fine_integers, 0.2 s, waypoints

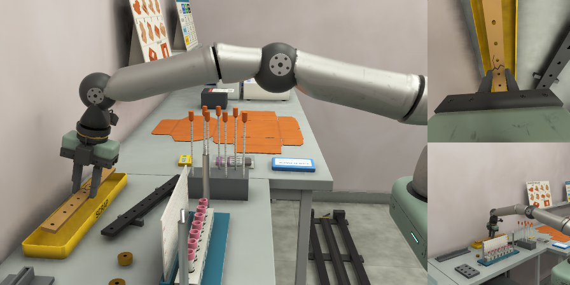R 816 41 59, 22 -1 -97, -97 3 -23, 28. Camera 451 895 442, 9 -95 -30, -100 -9 0
81582,4096,5880,-20716,21362,-2471,2770

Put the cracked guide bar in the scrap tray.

81513,4086,4865,-20716,21368,-2468,2120
